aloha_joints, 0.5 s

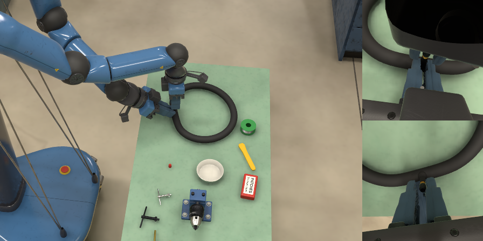R joints -27 34 53 0 -87 -165, 569 32 72, 0 0 -100, 21 -98 0, 15. L joints -38 8 71 -49 -56 75, 552 27 32, 73 23 -64, 29 -96 0, 8. Torso joints 815. Base. Camera 702 -1270 1599, -5 63 -78, 99 11 2
[-0.660, 0.137, 1.233, -0.860, -0.976, 1.316, 0.08, -0.470, 0.591, 0.928, -0.004, -1.519, -2.878, 0.16, 0.815, 0.000, 0.000, 0.000]

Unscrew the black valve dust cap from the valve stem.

[-0.660, 0.138, 1.232, -0.859, -0.976, 1.316, 0.00, -0.469, 0.594, 0.924, -0.002, -1.520, -1.790, 0.16, 0.815, 0.000, 0.000, 0.000]
